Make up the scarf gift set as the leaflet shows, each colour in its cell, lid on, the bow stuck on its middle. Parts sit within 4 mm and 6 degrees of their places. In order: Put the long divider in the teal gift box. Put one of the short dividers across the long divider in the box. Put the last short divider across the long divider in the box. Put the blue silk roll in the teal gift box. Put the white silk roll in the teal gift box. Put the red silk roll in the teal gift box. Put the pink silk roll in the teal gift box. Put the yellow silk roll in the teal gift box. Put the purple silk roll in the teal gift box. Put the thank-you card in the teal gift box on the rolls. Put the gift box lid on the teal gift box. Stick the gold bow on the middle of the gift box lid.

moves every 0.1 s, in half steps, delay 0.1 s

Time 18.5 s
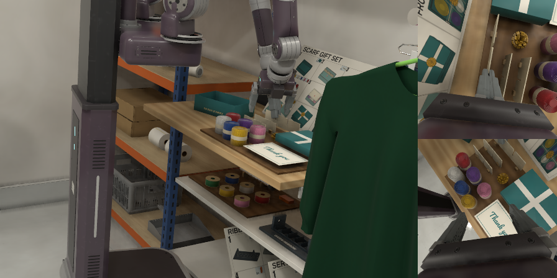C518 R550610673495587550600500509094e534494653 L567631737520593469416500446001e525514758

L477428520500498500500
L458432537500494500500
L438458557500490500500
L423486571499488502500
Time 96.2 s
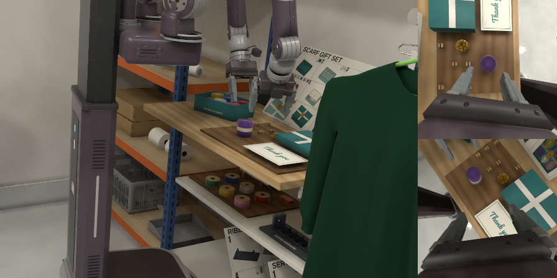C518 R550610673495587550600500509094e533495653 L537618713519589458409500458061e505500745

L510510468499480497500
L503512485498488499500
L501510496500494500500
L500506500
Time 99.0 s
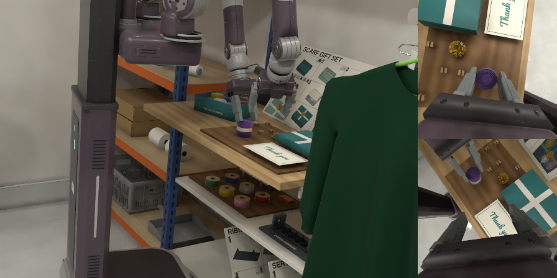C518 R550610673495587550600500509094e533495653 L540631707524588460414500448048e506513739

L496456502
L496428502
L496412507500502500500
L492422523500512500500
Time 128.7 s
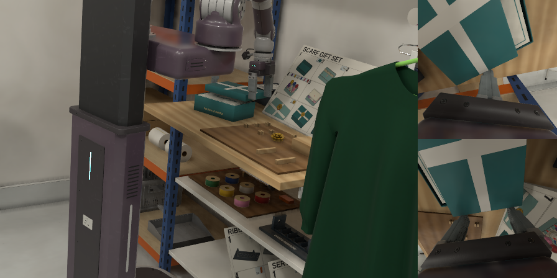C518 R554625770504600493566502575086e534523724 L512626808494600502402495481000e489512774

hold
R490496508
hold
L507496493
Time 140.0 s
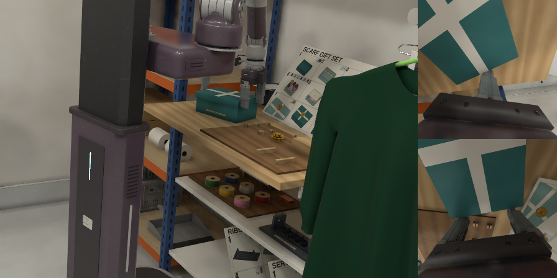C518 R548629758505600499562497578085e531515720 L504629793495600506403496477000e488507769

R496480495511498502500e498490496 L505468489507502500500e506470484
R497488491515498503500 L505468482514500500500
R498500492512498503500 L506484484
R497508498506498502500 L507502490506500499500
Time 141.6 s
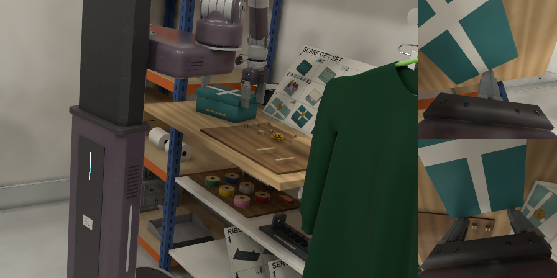C518 R547630760503600501562497578085e532516720 L504628795493600507403495477000e489507770

R492502504499498497500 L501508498
R493502503499498497500 L502508497498500496500
R493502503
hold
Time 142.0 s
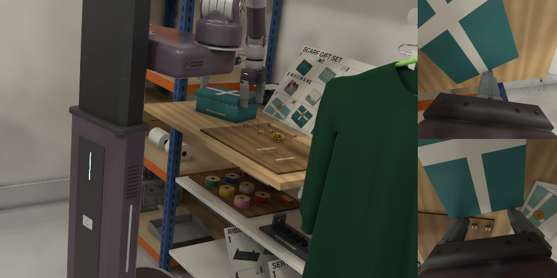C518 R547630760505600500562497578086e531516721 L504629796495600506403496477000e488508771

hold
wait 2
R493490503 L503490495498502499500
R493478503499500502500 L504478498
R499470512499500502500 L512474508498502499500
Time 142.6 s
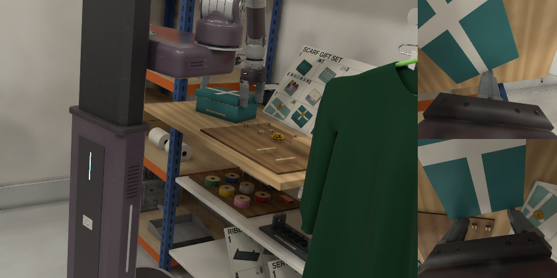C518 R547629760505600499562498578085e531515721 L503628796495600505403496478000e487506771

R507472522497500501500 L518476519498502499500
R514482533497502501500 L528486531496504499500
R518490541 L532492538
R518494541499500502500 L530496537497502498500
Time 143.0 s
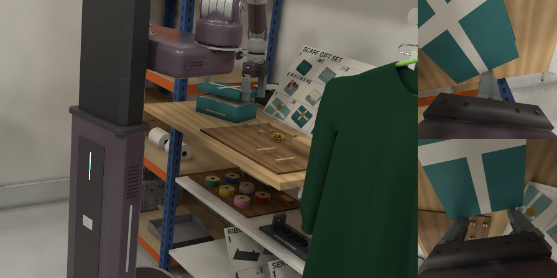C518 R550625765505600497564499577085e532517722 L507625802494600503402495480000e488508773

R514494536499500502500 L528496531497502498500
R508494524499500502500 L520496521
R503494517 L515496510
R499496509 L509496501
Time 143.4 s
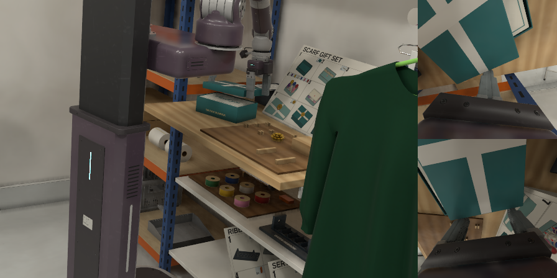C518 R554624771504600495565501576085e533522723 L511625809494600501402495481000e488511775

hold
hold
hold
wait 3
R489498488 L497498479
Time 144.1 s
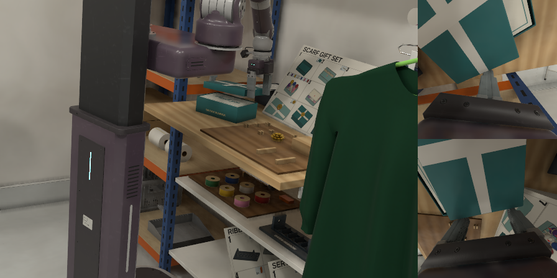C518 R554624772504600495565501576085e533523724 L511625809495600502402495481000e488511775

R483500474503496499500 L490500464501498498500
R477500463503494499500 L482500452502498497500
R473500458503494499500 L478500447502496497500
R475500462503496499500 L480500451
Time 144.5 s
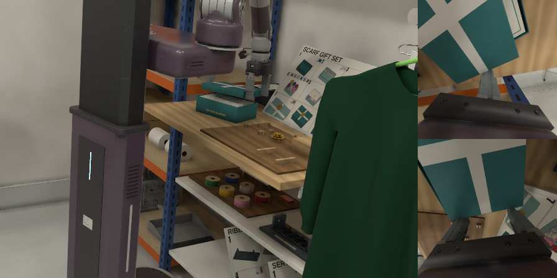C518 R551625765505600496563499578086e532517722 L507626801496600503402497479000e487507772

R481500471503496499500 L486500459501498498500
R486500481 L493500471
R488500489 L496500481
R492506494 L499504487498498499500
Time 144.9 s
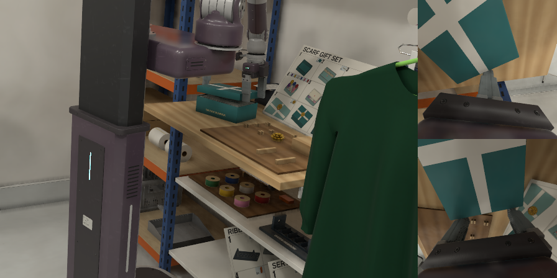C518 R548625760506600497562498578086e531513720 L505626796496600504403497478000e487505770

R494510498 L501510491
R495508497 L503508488
R496502492 L506502484
R497498491503498499500 L506496484
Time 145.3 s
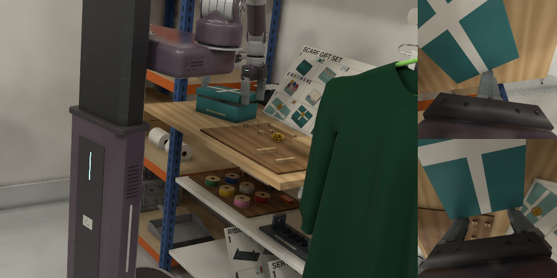C518 R548627759506600497562499578086e531514720 L504628795496600503403497477000e488506770

R496498492 L504496483
R494498494503498499500 L504500486502500497500
R495500497507498497500 L503502488503500495500
R495504497507498497500 L504502491506500494500
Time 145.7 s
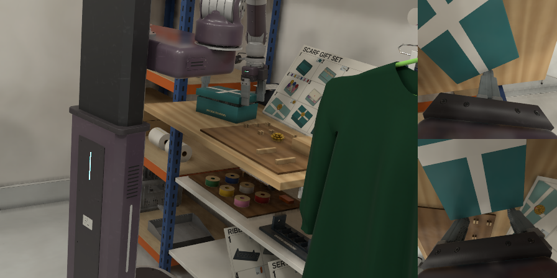C518 R548628757508600499562496578086e531513720 L504628793497600505403498477000e488506769

R495506497507498497500 L504500491508500496500
R498504496506498502500 L507498490
R498506496505498503500 L507498490504502501500
R499506497 L508498491503502502500
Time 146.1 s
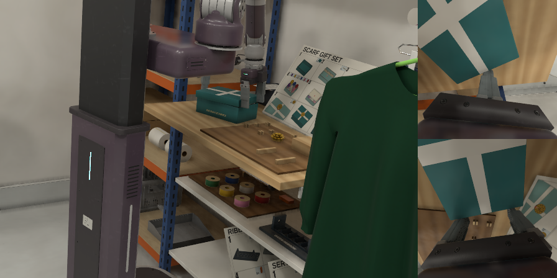C518 R548629756508600503562493578086e531513719 L505629792498600509403500477000e489506768

R501508498502498504500 L508498491503500502500
R500508500504498505500 L508500491502500501500
R498506499
L506500494500500500500
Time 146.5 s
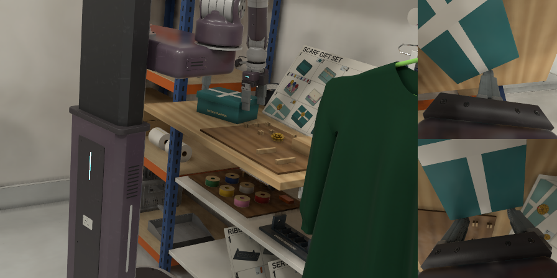C518 R549631756506600504562493578085e533515719 L505629791496599511403498477000e490507766

hold
hold
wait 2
R489502509 L499502502
R483506518 L492504509
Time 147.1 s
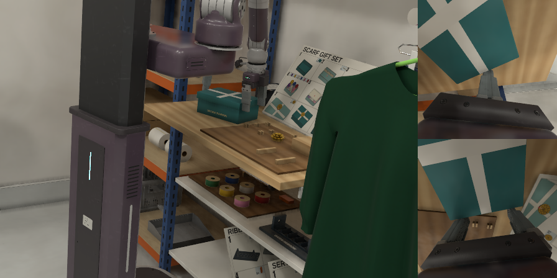C518 R549632756506600504562493578085e532515719 L505630792495599511403498477000e490507767

R480508523 L488508514
R480506523 L490508515
R484508516 L493510510
R490510508 L499508502
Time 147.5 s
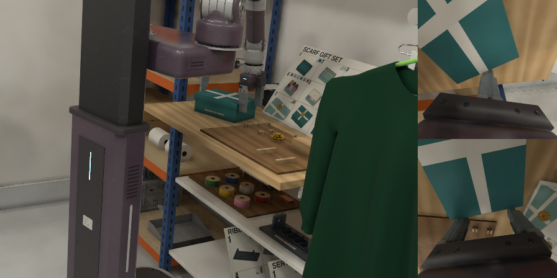C518 R546634759506600504562493578085e530518721 L502632795495599511403498477000e488509769

R493506503 L502506497
hold
hold
hold
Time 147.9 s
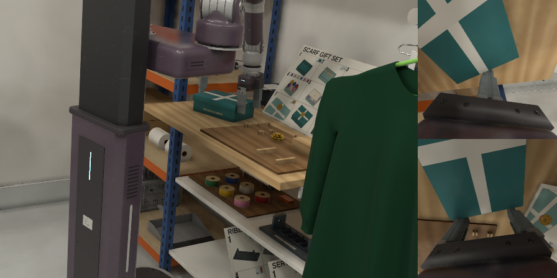C518 R546635760506600504562493578085e530519721 L502633796495599511403498477000e488510770

R496500502 L505498496
R496502502502498501500 L505500496
R496504502 L505502496
L505502496
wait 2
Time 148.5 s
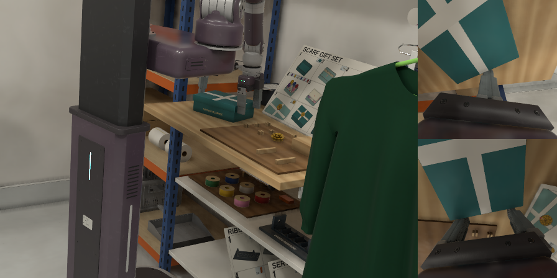C518 R546635760506600505562493578085e531520721 L502633796495599511403498477000e488511770

hold
R502500497 L497500501
R508496491 L491494506
R511480491 L488478507
R508460488 L491456503
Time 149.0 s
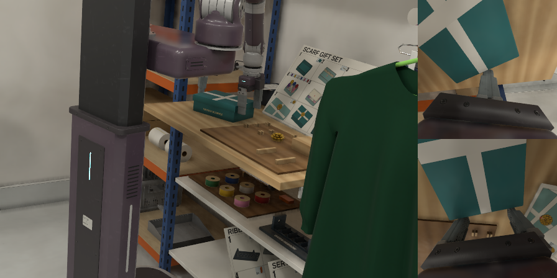C518 R547635759505600505562493578085e532518721 L501633797496599510403498477000e487509771

R508440477503504502500 L486438496499496497500
R513434458506510506500 L483430489498488496500
R523452434512516511500 L483442486496478492500
R529476411514522514475 L482460483493470488540
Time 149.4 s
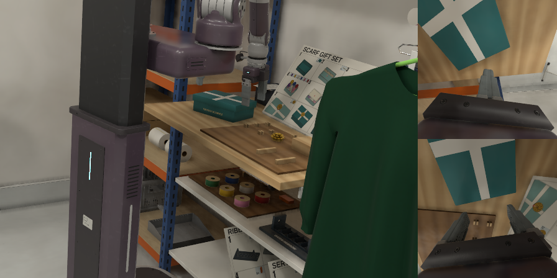C518 R549623754503600508565492575085e535505714 L498620796498600510404501472000e482498768

R535490398516526516500 L481472482492464487540
R536494396518528517500 L479474481492464487540
R534494395518528517500 L476474482493464486540
R531494396517528518500 L475474480493466486539
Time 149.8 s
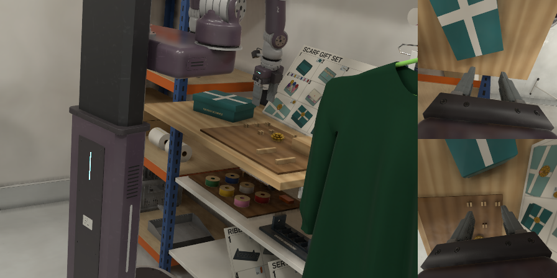C518 R556621734494597522579491560060e542502694 L494615793506600505414507449070e475491768

R530494395515526517500 L476474482493466486500
R529498399516526516500 L477476484493464486500
R524512417516526516500 L476478486492464487500
R519528440515524517500 L476480489492466487500
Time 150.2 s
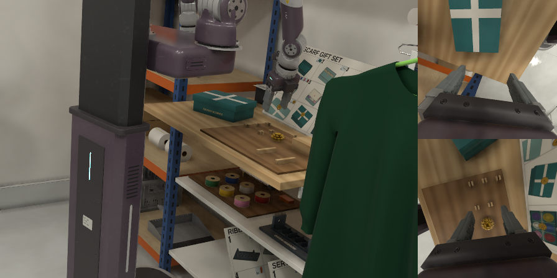C518 R562620713489592536590494543060e546505675 L489609790515599503431513428094e467487764

R509536465510520514500 L477482492493466486500
R503534485509514508500 L475486495493464486500
R498526496505508503500 L472488498493464486500
R496516499503506502500e512516503 L471490500492466487500
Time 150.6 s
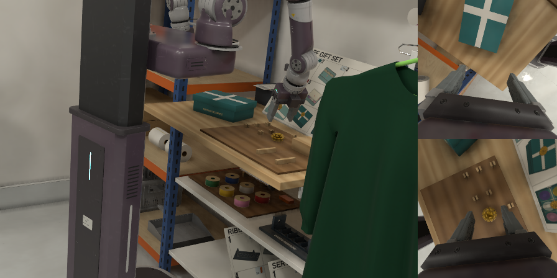C518 R564628707486588546595500530060e550513670 L484606788526597503456514411094e458486761

R497506501 L473492504492466487500
R498502499 L474494507493466486500
L473496508493466486500
L472500510493466486500
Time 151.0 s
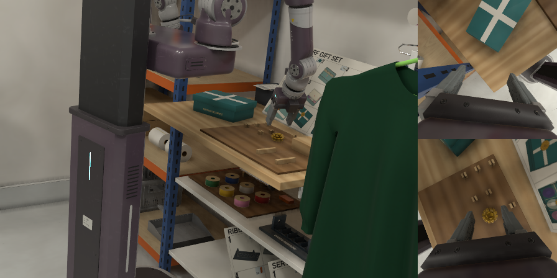C518 R564629707486587547596500529060e552513671 L479605790534594505478513403094e451487760

L471502514493464486500
L472504517492464487500
L472506520493466488500
L470508523495466487500
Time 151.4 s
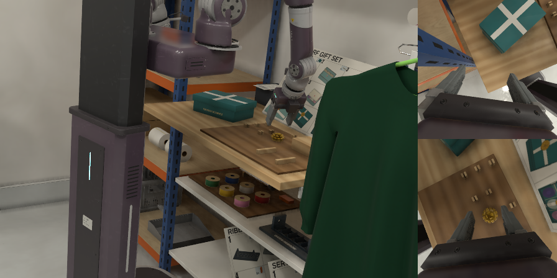C518 R564629707486587547596500529060e552513671 L473605793541591509505508400094e445489761

L471508522495466487500
L472506520493468488500
L478504514494476491500
L485502512497484493500
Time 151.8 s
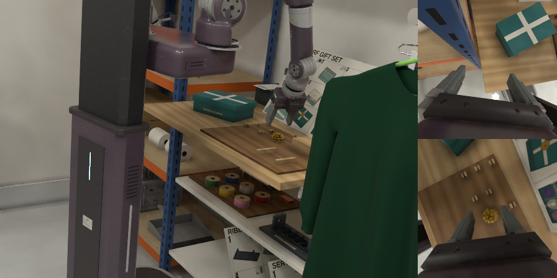C518 R564629707486587547596500529060e552513671 L468607798547587515528501404094e440493763

L491502506499490497500
L494500501501494498500
hold
L498498499
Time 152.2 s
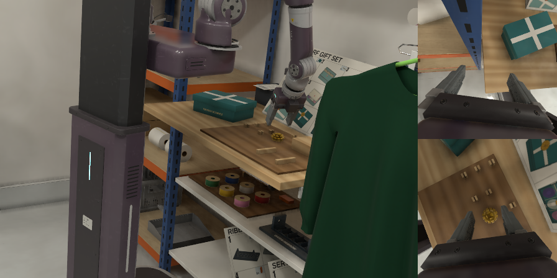C518 R564629707486587546596500529060e552513671 L466608799548586517534500406094e439493763

hold
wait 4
R502500497 L499498497
L501498496
hold
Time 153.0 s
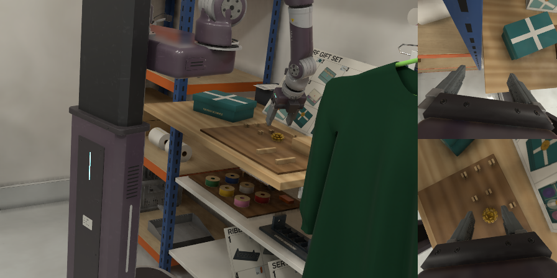C518 R564629707486587546596500529060e552513671 L466608799548586518534500406094e439493763

hold
hold
R499512502
R499528504
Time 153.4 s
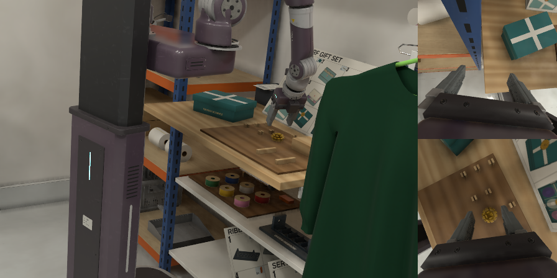C518 R564630707486587546596500529060e552514671 L466608799548586518534500406094e439493763

R501534503
R501532503
R500528500
R498522499
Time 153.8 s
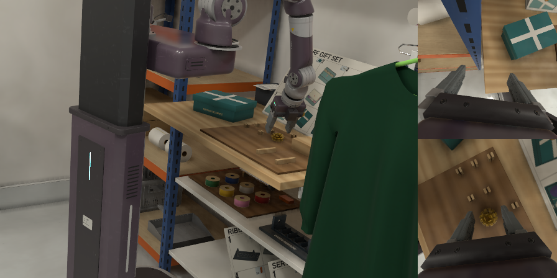C518 R565638708486587546596500529060e554521672 L466608799548586517534500406094e439493763

R499516497
R499512497
hold
R498500499
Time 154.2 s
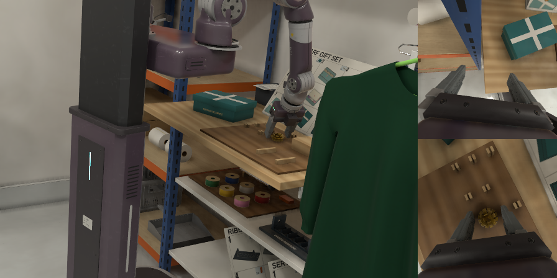C518 R565640708486587546596500529060e554524672 L466608799548586517534500406094e439493763

hold
hold
R499498497500500500476
hold
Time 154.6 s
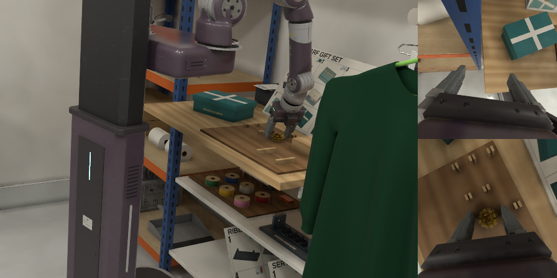C518 R565640708486587546596500529055e554524672 L466608799548586517534500406094e439493763

hold
hold
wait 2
R498480499
R498458499
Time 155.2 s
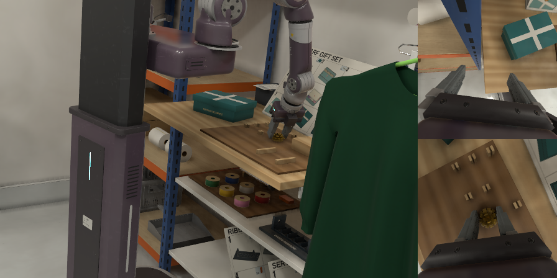C518 R565639708486587546596500529041e554522672 L466608799548586517534500406094e439493763

R497428501 L498498499
R494412506
R480418530499496502500
R465438559501490503500
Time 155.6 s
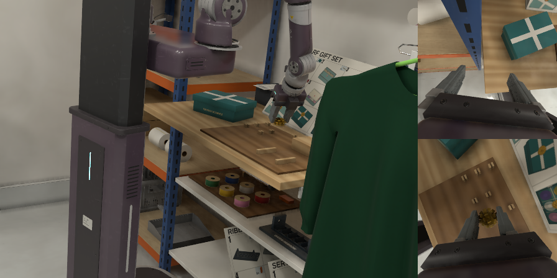C518 R562622712486588546595500530041e549508672 L466608799548586518534500406094e439493763

R451466580502488501500
R444488590502488501500
R442500594502486501500
R442502594502486501500
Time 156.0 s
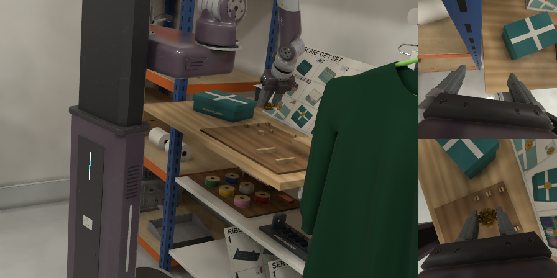C518 R551620731481588544592500539041e543506683 L466608799548586518534500406094e439493763

R442502594502488501500
R442500594502488501500
R442500594503486499500
R442500594504486501500
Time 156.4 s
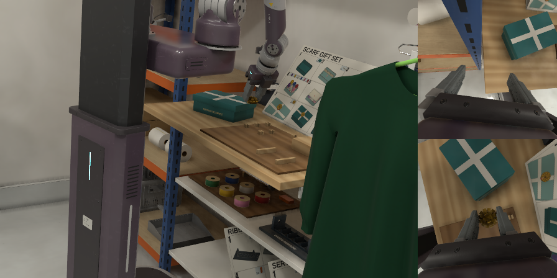C518 R541620748478588542589500546041e537508696 L466608799548586518534500406094e439493763

R442502594503488502500
R443502592502488501500
R445500589503488499500
R450500582503490499500
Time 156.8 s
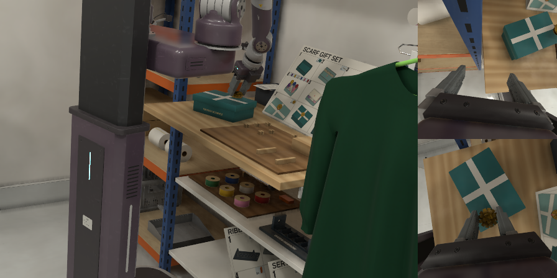C518 R528621769474588540584500555041e531512709 L466608799548586518534500406094e439493763

R460500563502492501500
R471498543502494501500
R482498527502496501500
R490498515
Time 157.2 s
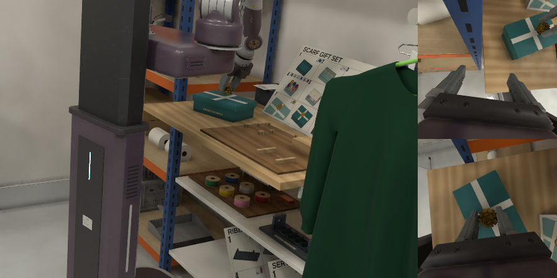C518 R523622778472588539582500558041e528515715 L466608799548586517534500406094e439493763

hold
R497498501
hold
hold
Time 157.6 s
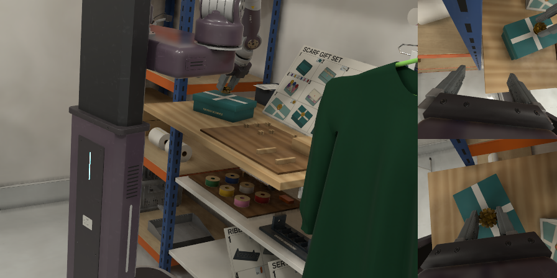C518 R523622779472588539581500558041e527516716 L466608799548586517534500406094e439493763

hold
R499508497
R497518498
R497520498
R498518499
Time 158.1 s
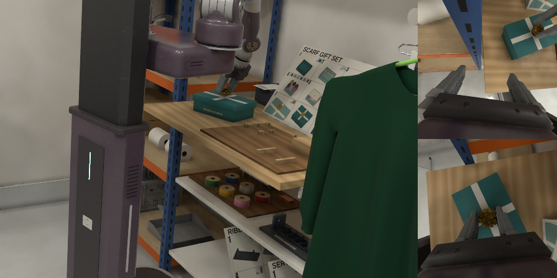C518 R522625779472588539581501558041e527519716 L466608799548586517534500406094e439493763

R499514497
R501512496
hold
hold
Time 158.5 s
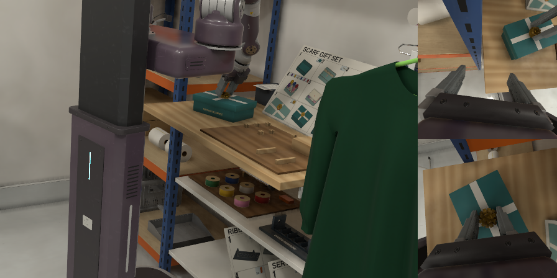C518 R522627779471587540581500558041e527521717 L466608799548586517534500406094e439493763

hold
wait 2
R499500497
R501500498500500500500
hold
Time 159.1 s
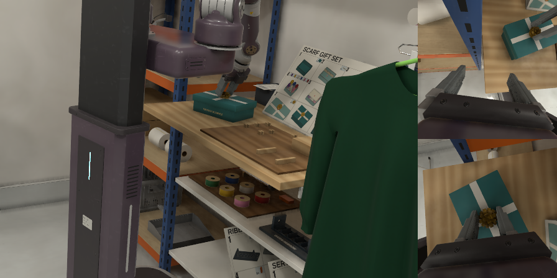C518 R522627779471587539581500558041e527520717 L466608799548586517534500406094e439493763

hold
R499500497500500500516
hold
hold
hold
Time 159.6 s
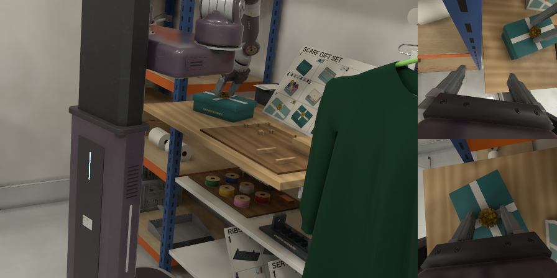C518 R522627779471587539581501558057e527521717 L466608799548586517534500406094e439493763

R499492497
R501478496
R501458496
R503432492
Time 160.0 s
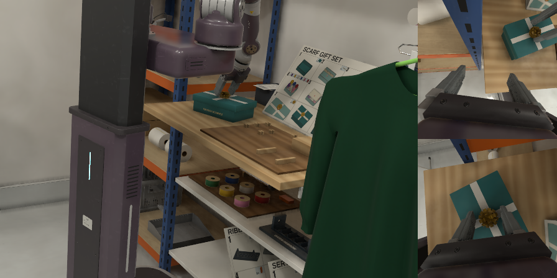C518 R522623779472587539581500558057e527517716 L466608799548586517534500406094e439493763

R506412487500500500538
R512404482
R516406477
R517412475
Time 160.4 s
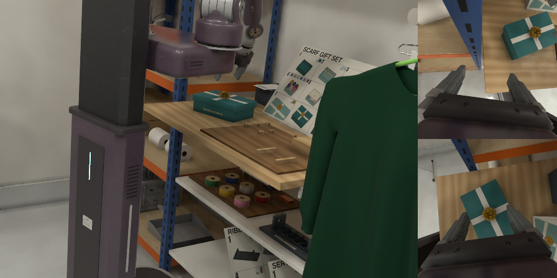C518 R524607776472587540582500558094e527501710 L466608799548586517534500406094e439493763

R515424478
R510444482
R506462487
R504476491
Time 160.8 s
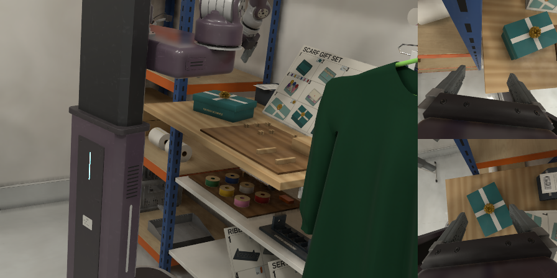C518 R526592772472587540582500558094e527492704 L466608799548586517534500406094e439493763

R503484495
hold
hold
hold
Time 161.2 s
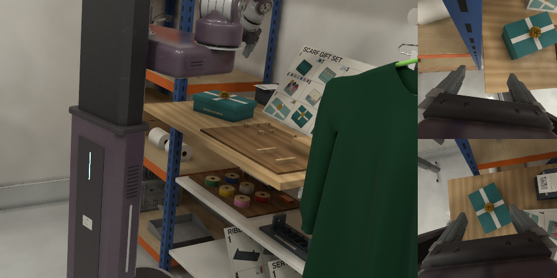C518 R527590772472587539582500558094e527490704 L466608799548586517534500406094e439493763

hold
hold
hold
hold
